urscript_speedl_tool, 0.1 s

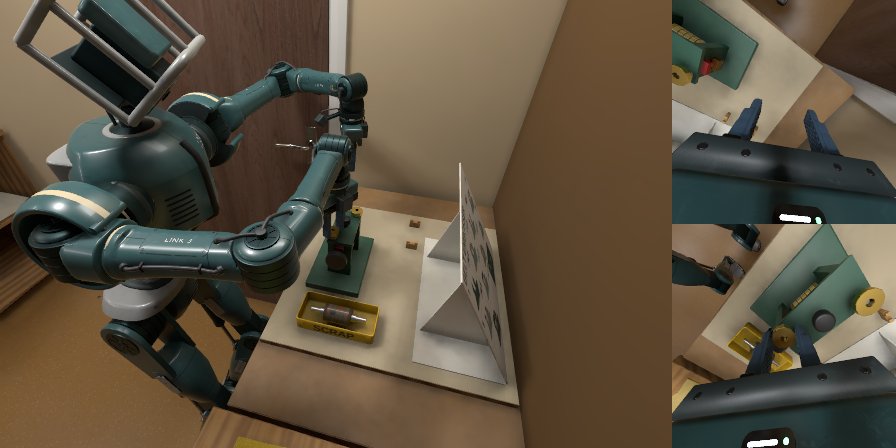R 3 539 652, 0 100 0, 72 0 69, 31. L 48 493 904, 1 100 0, -10 0 100, 60. Base. Camera 715, 1 63 78, 100 -2 0

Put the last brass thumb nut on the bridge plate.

speedl(in_tool([0.000, 0.000, 0.000, -0.02, 0.04, 2.17]), a=5) # right
rq_move(203) # right
speedl(in_tool([0.000, 0.000, 0.000, 0.00, 0.00, 0.00]), a=5) # left
rq_move(116) # left
set_base([0.000, 0.000, 0.00])
